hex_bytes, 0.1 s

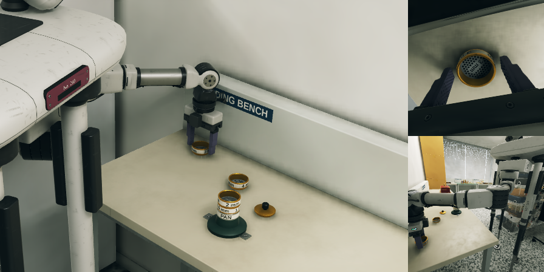R 43 955 1796, -1 100 -1, 76 0 -65, 73. Base. Camera 978, 2 46 89, 100 -5 0

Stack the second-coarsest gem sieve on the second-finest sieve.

800800800800800800949800800800
